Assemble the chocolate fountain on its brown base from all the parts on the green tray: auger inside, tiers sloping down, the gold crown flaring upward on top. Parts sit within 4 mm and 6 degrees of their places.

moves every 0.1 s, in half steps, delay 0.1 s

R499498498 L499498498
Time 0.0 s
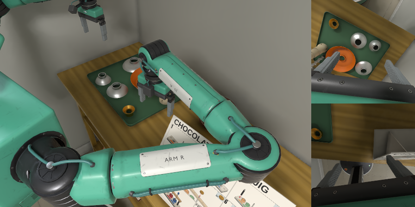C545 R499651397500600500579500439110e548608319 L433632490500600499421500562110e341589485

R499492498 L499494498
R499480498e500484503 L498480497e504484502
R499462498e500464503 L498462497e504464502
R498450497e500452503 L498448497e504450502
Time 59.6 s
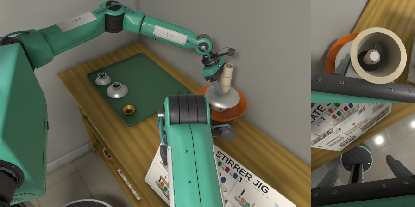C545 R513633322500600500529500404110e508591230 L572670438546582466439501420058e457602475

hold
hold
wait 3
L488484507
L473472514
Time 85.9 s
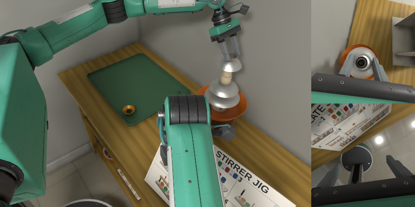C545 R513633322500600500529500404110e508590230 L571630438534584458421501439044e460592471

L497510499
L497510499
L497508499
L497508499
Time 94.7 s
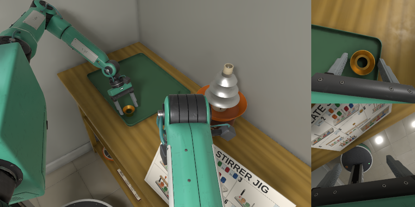C545 R513633322500600500529500404110e508590230 L465711449534584457421501439074e376611501

L497500499
hold
L499498498500500500478
hold
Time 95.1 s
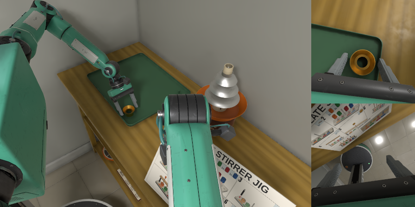C545 R513633322500600500529500404110e508590230 L465711450534584457421501439068e376611501

hold
hold
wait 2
L499476498500500500490
L499452498
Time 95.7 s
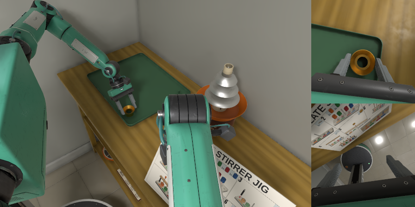C545 R513633322500600500529500404110e508590230 L465708450533584457421500439059e376610501

L503422496
L509404495500500500500
L522394495
L537398494
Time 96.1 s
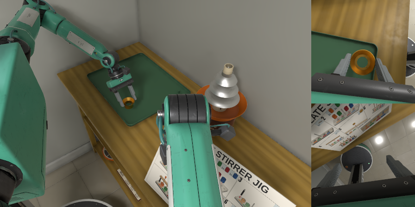C545 R513633322500600500529500404110e508590230 L468692449533584457421500439059e370606500

L556408491500500500500
L570416488e550498510
L582424488e568500509
L588432487e579500508
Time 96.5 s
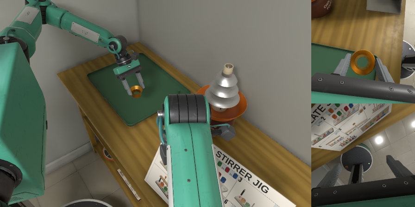C545 R513633322500600500529500404110e508590230 L484673448533584457421500439059e379605501

L590440486e586502504
L593438487e589498501
L591440488e593494496
L593440487
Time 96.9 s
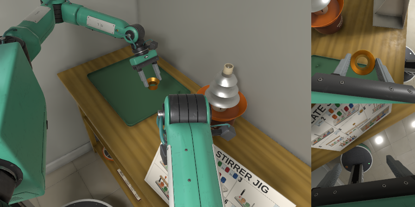C545 R513634322500600500529500404110e508590230 L504661445533584457421500439059e396605502

L593440487
L592438485
L590440486
L593440487
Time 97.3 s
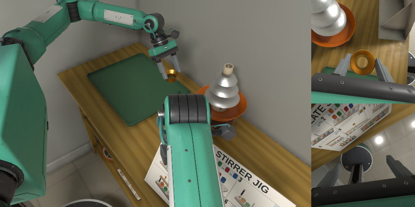C545 R513633322500600500529500404110e508591230 L523649443533584457421500439059e415602498

L591442488
L590440486e590478464
L590440486e585474460
L590440486e588476453
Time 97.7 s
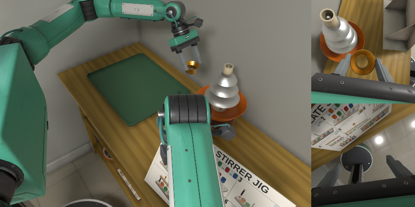C545 R513634322500600500529500404110e508590230 L543637441533584457421500439059e433598491

L591442488e587476447
L591440488
L587446488
L582452488
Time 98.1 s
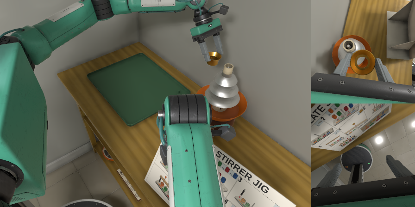C545 R513633322500600500529500404110e508590230 L562625439533584457420500439059e451592480

L565480491
L546510494
L526532498
L510540502
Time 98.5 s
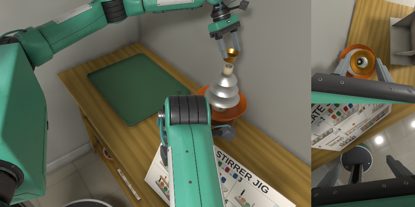C545 R513633322500600500529500404110e508590230 L571627437533584457421500439059e461592471

L499526503
hold
L495498498
hold
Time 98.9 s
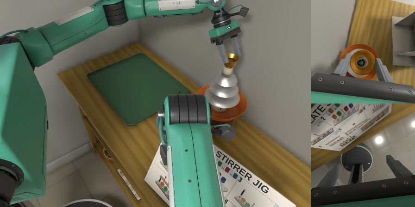C545 R513633322500600500529500404110e508590230 L572631438533584457421501439059e460594471

hold
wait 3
L496498500
hold
hold
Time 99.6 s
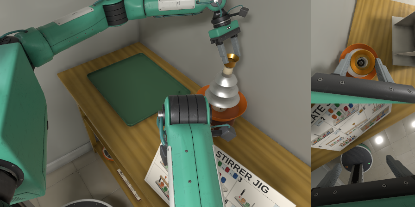C545 R513633322500600500529500404110e508590230 L571631438533584458421501439059e460594471

hold
L497500499
L497504499
L496508502
L496508502
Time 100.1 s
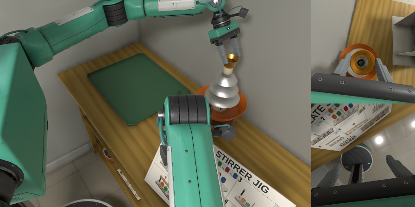C545 R513633322500600500529500404110e508590230 L571632438533584457421501439059e460595471

L497508499
L496508497
L497510499
L497508499
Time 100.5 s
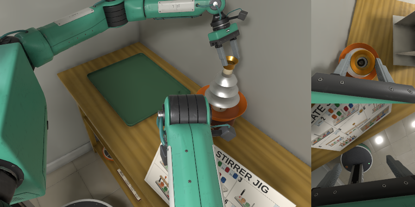C545 R513633322500600500529500404110e508590230 L571635438533584457421501439059e460596472

L497508499
L497508499
L496510502
L497510499
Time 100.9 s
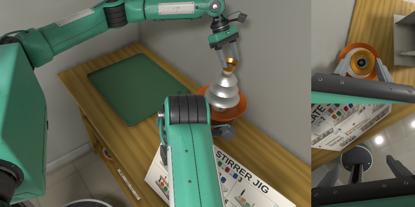C545 R513633322500600500529500404110e508590230 L571636438534584457421501439059e460597472

L497510499
L497498499
hold
hold
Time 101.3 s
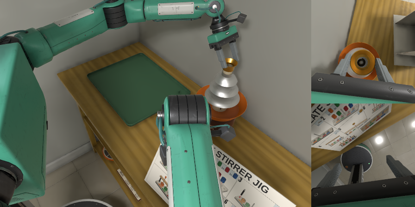C545 R513633322500600500529500404110e508590230 L571636438533584457421501439059e460597472

hold
L496498500
hold
L497498499500500500517
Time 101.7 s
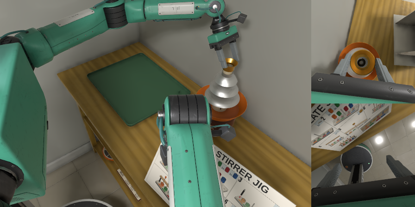C545 R513633322500600500529500404110e508590230 L571636438533584457421501439059e460597472

L497498499
hold
hold
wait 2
L497476499
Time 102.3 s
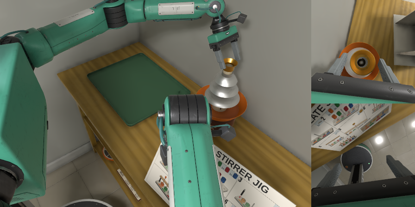C545 R513633322500600500529500404110e508590230 L571636438533584457421501439076e460597472

L495450503
L487422509
L478410518
L477422521
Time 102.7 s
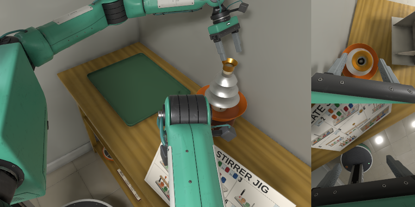C545 R513633322500600500529500404110e508590230 L570623440533584458421501439076e459591472

L481444519
L490472512
L496490505
hold
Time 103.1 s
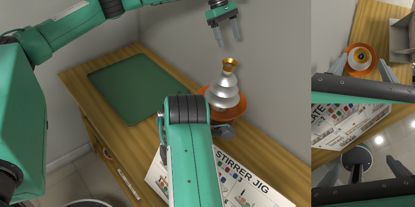C545 R513633322500600500529500404110e508590230 L568616443533584458421501439076e458588473

hold
hold
hold
hold
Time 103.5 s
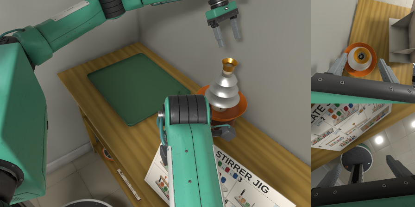C545 R513633322500600500529500404110e508590230 L568616443533584458421501439076e458588473

hold
hold
hold
hold
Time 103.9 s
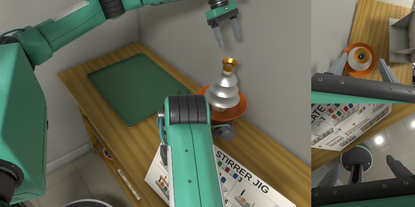C545 R513633322500600500529500404110e508590230 L568616443533584458421501439076e458588473

done
